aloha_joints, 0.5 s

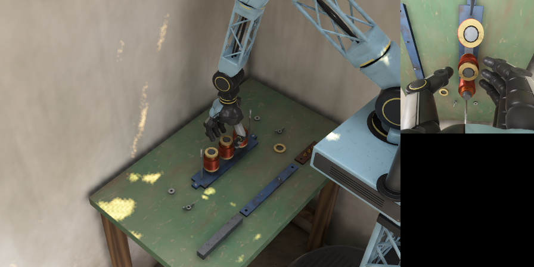R joints -17 47 -1 121 2 13 11, 569 155 928, -1 0 -100, 100 7 -1, 63, tips 0 -44 176, 30 42 178, 0 42 178, -30 42 178. Torso joints 700. Camera -345 1143 2269, 52 -49 -70, -69 -72 -1
[-0.304, 0.823, -0.011, 2.108, 0.036, 0.219, 0.195, 0.41, 0.000, -0.044, 0.176, 0.030, 0.042, 0.178, 0.000, 0.042, 0.178, -0.030, 0.042, 0.178, 0.700]

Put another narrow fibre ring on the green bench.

[-0.300, 0.831, -0.008, 2.110, 0.036, 0.202, 0.192, 0.40, 0.000, -0.042, 0.176, 0.030, 0.040, 0.178, 0.000, 0.040, 0.178, -0.030, 0.040, 0.178, 0.700]
